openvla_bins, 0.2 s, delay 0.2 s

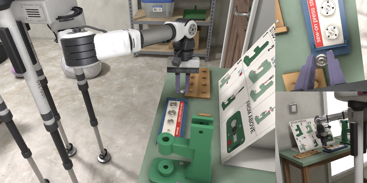R 167 -7 868, 4 91 41, -98 -5 21, 21. Camera 596, -8 -79 -60

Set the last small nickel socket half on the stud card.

114 151 101 141 129 127 41
